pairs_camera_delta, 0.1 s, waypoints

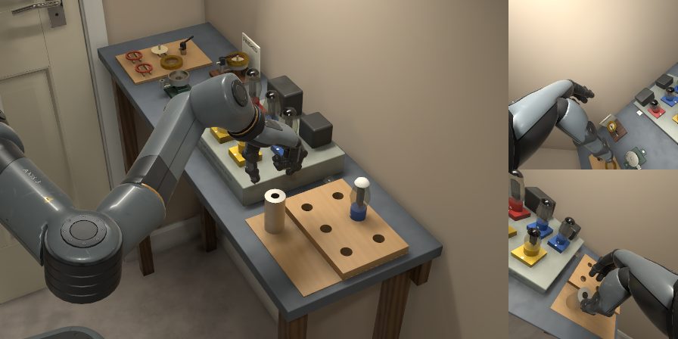R 31 2 1243, -1 78 63, 88 -29 37, 47, tips 17 15 124, 26 79 125, 6 79 124, -13 40 66. L -119 -488 1399, 0 78 63, -93 23 -29, 96, tips 17 13 122, 29 -106 123, 6 -107 125, -18 -107 121. Camera 898, 0 -78 -63

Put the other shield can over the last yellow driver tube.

R: position x=+4 y=+11 z=+1 rotation rx=-0.1 ry=+0.3 rz=+0.1 grip=+1 thumb thumb_x=+0 thumb_y=+0 thumb_z=+0 index index_x=+0 index_y=+0 index_z=+0 middle middle_x=+0 middle_y=+0 middle_z=+0 ring ring_x=+0 ring_y=+0 ring_z=-1 | L: position x=+0 y=+0 z=+1
